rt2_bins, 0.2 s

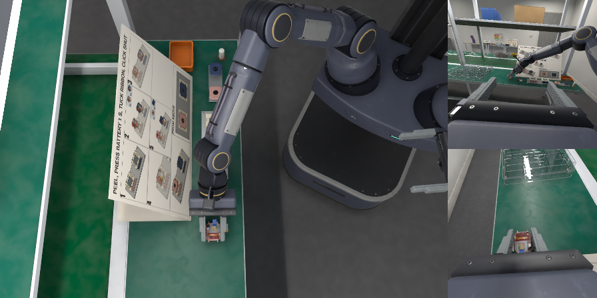R 695 -278 41, 62 33 -71, 48 -88 0, 36. L 379 44 237, 52 -85 -7, -85 -52 -2, 110. Base. Camera 827 -190 1134, -30 -15 -94, -46 89 1

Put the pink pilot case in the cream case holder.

0 102 115 140 128 128 128 185 128 128 128 128 128 128 0 128 128 128
